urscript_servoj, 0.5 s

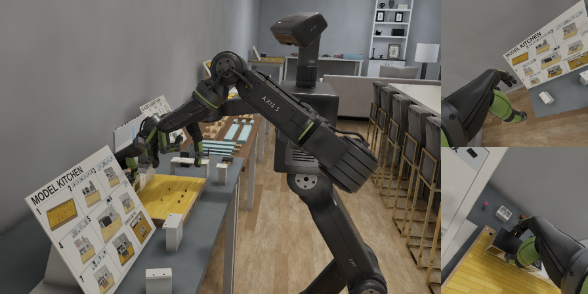R joints 79 3 -88 71 41 -74 75, 597 64 82, 5 1 -100, 100 -1 5, 46, tips 15 16 124, 24 76 125, 7 77 125, -10 43 56, -22 42 51. L joints 95 109 -58 117 93 -89 18, 300 499 317, -1 0 -100, -98 -17 1, 73, tips 15 -3 125, 24 -91 126, 7 -91 125, -10 -40 66, -21 -39 60. Torso joints 457. Base. Camera 90 1333 598, 13 -95 -28, -99 -15 4
servoj([1.3818, 0.0596, -1.5359, 1.2421, 0.7216, -1.2895, 1.3046]) # right
rq_move(134) # right
set_thumb([0.015, 0.016, 0.124]) # right
set_index([0.024, 0.076, 0.125]) # right
set_middle([0.007, 0.077, 0.125]) # right
set_ring([-0.010, 0.043, 0.056]) # right
set_little([-0.022, 0.042, 0.051]) # right
servoj([1.6643, 1.8974, -1.0196, 2.0353, 1.6277, -1.5478, 0.3216]) # left
rq_move(60) # left
set_thumb([0.015, -0.003, 0.125]) # left
set_index([0.024, -0.091, 0.126]) # left
set_middle([0.007, -0.091, 0.125]) # left
set_ring([-0.010, -0.040, 0.066]) # left
set_little([-0.021, -0.039, 0.060]) # left
set_torso([0.457])
set_base([0.000, 0.000, 0.0000])

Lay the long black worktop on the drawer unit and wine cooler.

servoj([1.3795, 0.0596, -1.5369, 1.2409, 0.7201, -1.2878, 1.3051]) # right
rq_move(109) # right
set_thumb([0.015, 0.010, 0.124]) # right
set_index([0.024, 0.082, 0.126]) # right
set_middle([0.007, 0.082, 0.126]) # right
set_ring([-0.011, 0.043, 0.056]) # right
set_little([-0.021, 0.042, 0.051]) # right
rq_move(61) # left
set_middle([0.006, -0.091, 0.125]) # left
